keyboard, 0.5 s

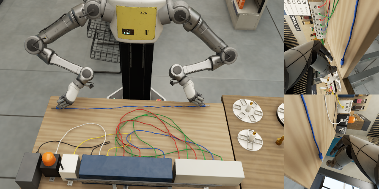R -438 1194 936, -83 56 -1, 1 0 -100, 12, tips 15 31 134, 16 70 135, 7 47 80, -11 44 71. L 378 1195 969, 82 57 -2, 2 0 100, 12, tips 15 -31 134, 16 -71 135, 7 -47 80, -11 -44 71. Base. Camera 1246, 2 76 65, 100 -3 0

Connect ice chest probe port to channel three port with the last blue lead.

R> a1 f6 w1 L> d1 f5 w1 q3 x1
